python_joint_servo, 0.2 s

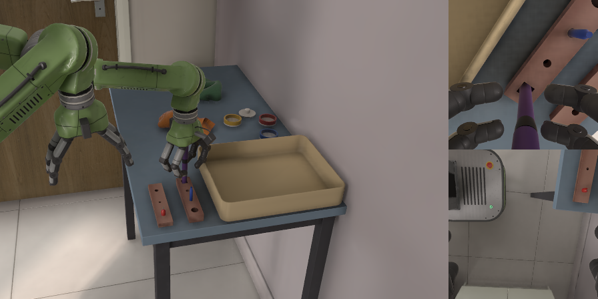R joints -19 -66 84 103 121 154 134, 298 -98 235, 7 12 -99, 100 4 7, 126, tips 18 -74 147, 18 74 147, -18 74 147, -18 -74 147. L joints -15 5 61 20 32 -103 77, 549 70 60, 1 -1 -100, -87 -49 -1, 33, tips 18 24 131, 18 -24 131, -18 -24 131, -18 24 131. Torso joints 807. Base. Camera 222 -947 789, 33 78 -53, 93 -36 5
right.servo_j([-0.330, -1.151, 1.470, 1.797, 2.103, 2.692, 2.335])
right.gripper.move(0.126)
right.move_thumb(0.018, -0.074, 0.147)
right.move_index(0.018, 0.074, 0.147)
right.move_middle(-0.018, 0.074, 0.147)
right.move_ring(-0.018, -0.074, 0.147)
left.servo_j([-0.262, 0.086, 1.065, 0.347, 0.563, -1.793, 1.337])
left.gripper.move(0.033)
left.move_thumb(0.018, 0.024, 0.131)
left.move_index(0.018, -0.024, 0.131)
left.move_middle(-0.018, -0.024, 0.131)
left.move_ring(-0.018, 0.024, 0.131)
torso.move(0.807)
base.move(0.000, 0.000, 0.000)

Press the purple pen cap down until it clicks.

right.servo_j([-0.328, -1.147, 1.482, 1.781, 2.101, 2.696, 2.330])
left.servo_j([-0.260, 0.114, 0.996, 0.336, 0.541, -1.740, 1.311])
left.move_thumb(0.018, 0.023, 0.131)
left.move_index(0.018, -0.025, 0.131)
torso.move(0.806)
